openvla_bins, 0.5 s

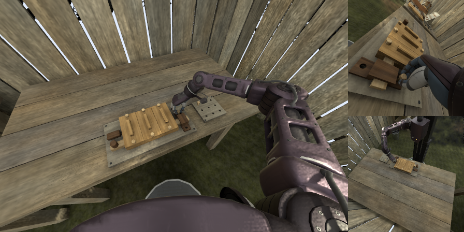R 25 -26 609, 0 58 81, -99 13 -9, 11, tips 14 28 105, 20 53 105, 6 50 105, -8 35 51, -18 34 46. Base. Camera 536, 0 -58 -82

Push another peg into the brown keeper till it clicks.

129 133 135 128 128 128 0 129 137 123 127 121 125 127 124 126 128 128 126 128 129 125 128 128 128
